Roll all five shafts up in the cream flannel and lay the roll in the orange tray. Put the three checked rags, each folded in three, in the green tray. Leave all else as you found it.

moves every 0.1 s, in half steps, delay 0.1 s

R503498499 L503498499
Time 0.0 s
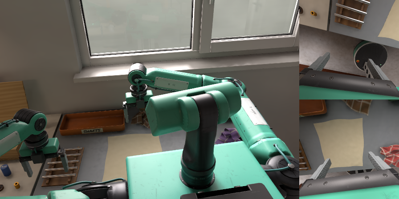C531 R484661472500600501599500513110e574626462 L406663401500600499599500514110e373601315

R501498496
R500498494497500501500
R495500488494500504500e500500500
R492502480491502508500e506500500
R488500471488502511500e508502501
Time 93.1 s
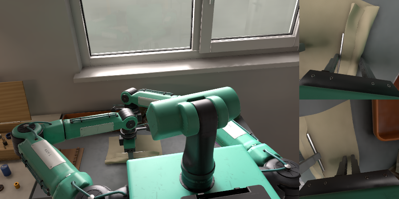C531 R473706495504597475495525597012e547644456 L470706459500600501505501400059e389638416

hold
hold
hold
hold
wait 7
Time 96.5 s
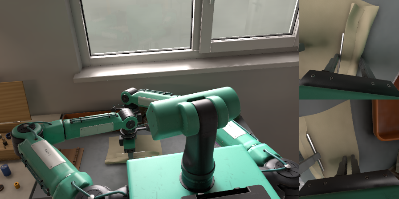C531 R473706495504597475495525597012e547644456 L470706459500600501505501400059e389638416

hold
hold
hold
hold
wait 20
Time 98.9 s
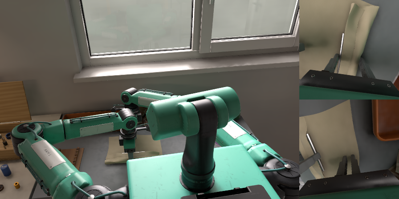C531 R473706495504597475495525597012e547644456 L470706459500600501505501400059e389638416

hold
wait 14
L503500497
hold
hold
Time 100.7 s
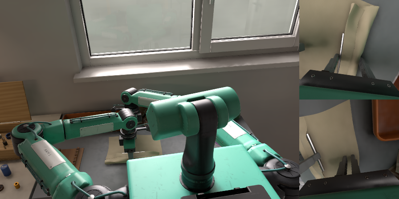C531 R473706495504597475495525597012e547644456 L470706459500600501505501400059e389638416

hold
hold
hold
hold
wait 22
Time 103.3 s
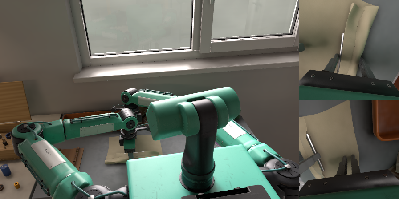C531 R473706495504597475495525597012e547644456 L470706459500600501505501400059e389638416

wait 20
L501498496
hold
hold
hold
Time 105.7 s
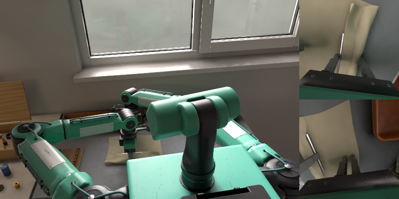C531 R473706495504597475495525597012e547644456 L470706458500600501505501400059e389638416

hold
hold
hold
hold
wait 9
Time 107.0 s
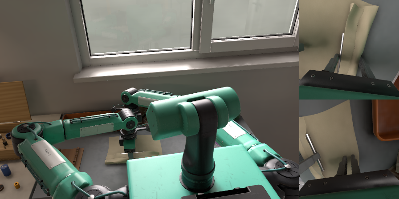C531 R473706495504597475495525597012e547644456 L470706458500600501505501400059e389638416

hold
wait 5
L501496496
L501494496
L503492499
